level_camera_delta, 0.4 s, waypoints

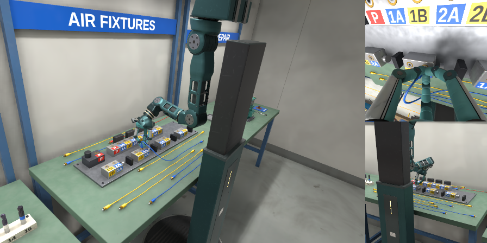R -145 651 1078, -2 94 -33, 91 15 38, 0, tips 0 -10 152, 4 2 150, -9 5 152. Base. Camera 730, 5 41 91, 99 -12 0

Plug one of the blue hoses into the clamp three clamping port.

R499486499500500500499t500500502i505502503m501500500
